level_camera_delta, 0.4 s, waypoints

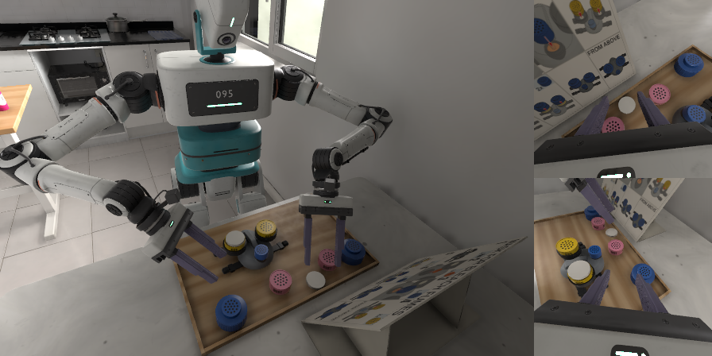R -93 573 402, 71 69 -12, -17 1 -99, 60. L 173 583 433, -1 80 -61, -100 0 1, 66. Base. Camera 673, 3 60 80, 100 -5 0

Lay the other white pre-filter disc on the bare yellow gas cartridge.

R499501500500500500500 L493522503501491500500 B500500500
